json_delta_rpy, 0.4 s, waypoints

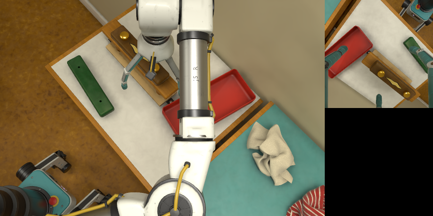R 596 -182 242, 0 0 -100, -5 100 0, 162, tips 0 -89 202, 75 43 202, -75 43 202. Camera 314 -411 1018, 27 18 -94, 64 -76 3

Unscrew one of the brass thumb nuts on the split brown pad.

{"arm": {"position": {"x": 17.8, "y": 15.6, "z": -20.9}, "rotation": {"roll": 0.1, "pitch": 0.2, "yaw": -9.7}, "grip": 0.82, "thumb": {"thumb_x": 0.0, "thumb_y": 12.1, "thumb_z": -2.8}, "index": {"index_x": -8.6, "index_y": -5.2, "index_z": -3.2}, "middle": {"middle_x": 8.6, "middle_y": -5.2, "middle_z": -3.2}}}
